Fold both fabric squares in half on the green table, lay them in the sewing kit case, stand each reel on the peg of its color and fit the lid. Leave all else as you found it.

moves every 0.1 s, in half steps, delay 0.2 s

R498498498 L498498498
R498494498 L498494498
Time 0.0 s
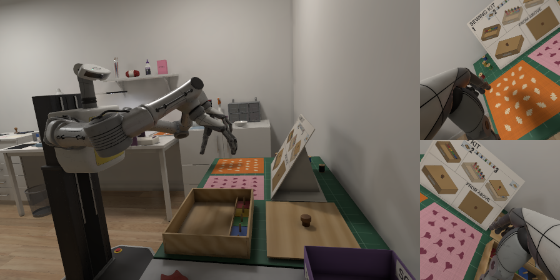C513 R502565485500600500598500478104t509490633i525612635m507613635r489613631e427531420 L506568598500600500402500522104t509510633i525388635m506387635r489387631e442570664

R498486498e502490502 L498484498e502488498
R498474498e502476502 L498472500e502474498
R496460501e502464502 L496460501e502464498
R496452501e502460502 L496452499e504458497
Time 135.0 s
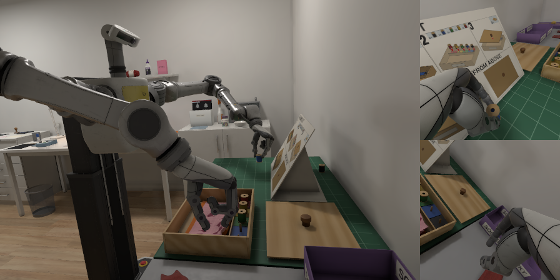C513 R499568361500600500599500516010t516532634i517569635m507547580r489543571e393483359 L548585524470590469428500570011t515469635i516433635m507452568r489454560e503504627

L466496393500524500500t500484496
L466496393498522500500t500484496
L466496395498522498500t500484496e544510416
L465494396500522498500t500484496
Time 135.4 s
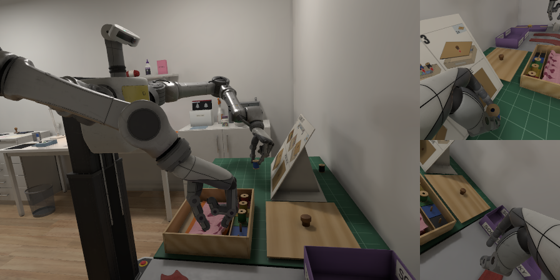C513 R499569361500600500599500516010t516532634i517569635m507547580r489543571e393483359 L541585501464590475442499581011t515469635i516433635m507452568r489454560e513507611

L464496394500524500500t500484496
L464496394500524500500t500484496
L466496393498522500500t500484496e527516396
L466496395498522498500t500484495e521514395
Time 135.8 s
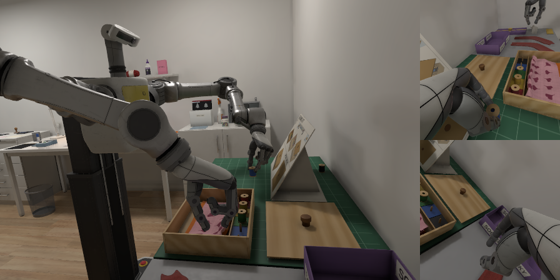C513 R499569361500600500599500516010t516532634i517569635m507547580r489543571e393483359 L534584478460590482457499590011t515469635i516433635m507452568r489454560e522509591

L465494396498522498500t500484495
L465496396500522498500t500484496
L464494394500522500500t500485496
L465496396500522500500t500485496e493532382
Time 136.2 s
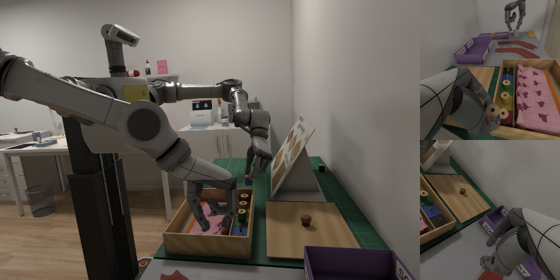C513 R499568361500600500599500516010t516532634i517569635m507547580r489543571e393482359 L527584455458590488473500596011t515469634i516433635m507452568r489454560e525513569

L464496394500522498500t500484496e485526379
L467496397498522498500t500484496e476528378
L471496411498522498500t500484496
L474498425498520498500t499484496
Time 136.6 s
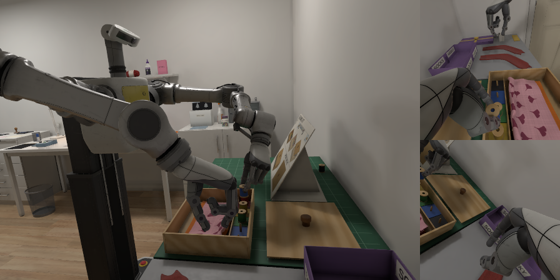C513 R499569361500600500599500516010t516532634i517569635m507547580r489543571e393483359 L520583432456590496490499599011t515469634i516433635m507452568r489454560e522518544

L479506442500512498500t499484496
L484516452500504500500t499484496
L489522461t499484495
L490526471t499484495
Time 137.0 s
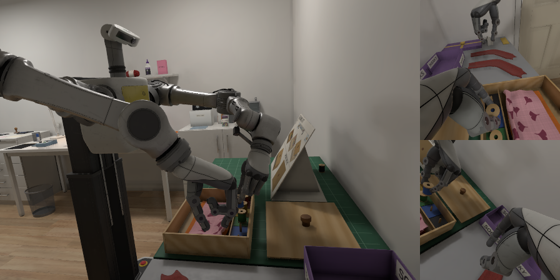C513 R499568361500600500599500516010t516532634i517569635m507547580r489543571e393482359 L515585418456590501500499600011t515469635i516433635m507452568r489454560e516523527

L494518485t499484495
Lt499484496
Lt499484496
Lt499484496
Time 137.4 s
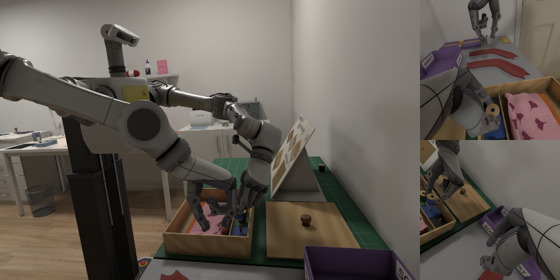C513 R499569361500600500599500516010t516532634i517569635m507547580r489543571e393482359 L514589414456590500500499600011t515469634i516433635m507452568r489454560e512527521

Lt499484496
Lt499484496
Lt499484496
L501496504t499484495
Lt499484495
L499498504t499484496
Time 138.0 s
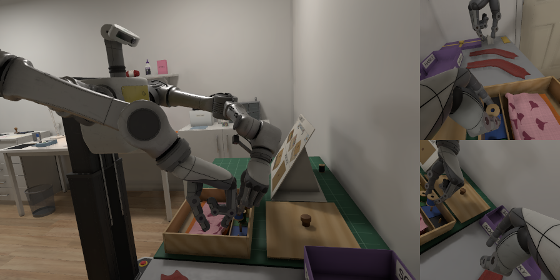C513 R499568361500600500599500516010t516532634i517569635m507547580r489543571e393482359 L514589414456590500499500600011t515469635i516433635m507452568r489454560e513526521

Lt499484496
Lt499484496
L498502502t499484496
L500512502t499484496
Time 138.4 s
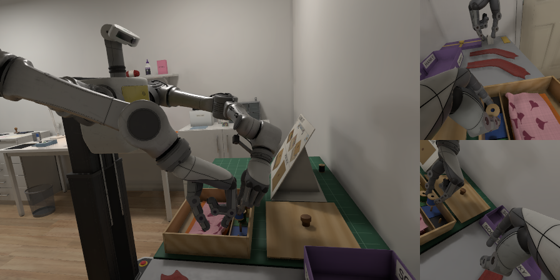C513 R499568361500600500599500516010t516532634i517569635m507547580r489543571e393482359 L515589414456590500499500600011t515469634i516433635m507452568r489454560e513526522

L500520502t499484495
L498522502t499484495e490512483
L496522502t499484495
L498520502t499484496
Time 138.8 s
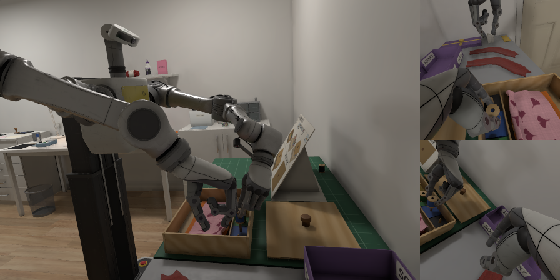C513 R499569361500600500599500516010t516532634i517569635m507547580r489543571e393482359 L515593414456590500500500600011t515469634i516433635m507452568r489454560e511529520

L498520502t499485496
L499520504t499485496
L499516504t499484496
Lt499484496
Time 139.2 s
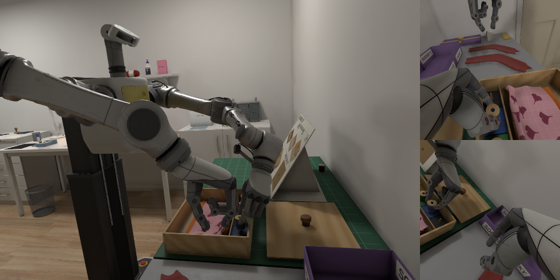C513 R499568361500600500599500516010t516532634i517569635m507547580r489543571e393482359 L515598414456590500499500600011t515469634i516432635m507452568r489454560e510532519

Lt499484496
Lt499484496
L496498502t499485496
Lt499492498i501508498
